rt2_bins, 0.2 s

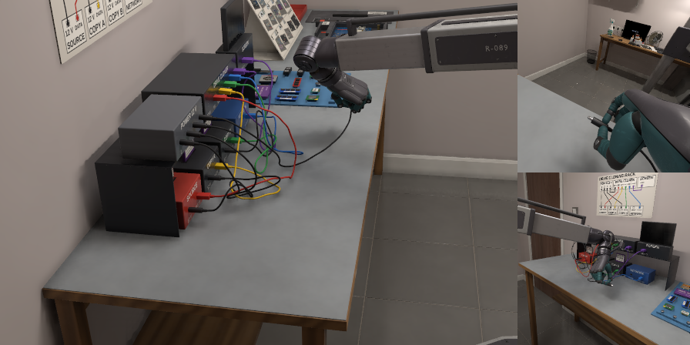R 627 -268 74, 15 -38 -91, -96 -27 -5, 0, tips 18 38 104, 20 57 103, 7 32 70, -8 28 63, -17 31 55. Base. Camera 124 1388 777, 38 -80 -46, -91 -41 -4

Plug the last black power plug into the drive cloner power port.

0 140 155 143 128 129 157 255 128 131 126 129 125 126 128 128 128 128 128 128 129 128 129 128 128 128
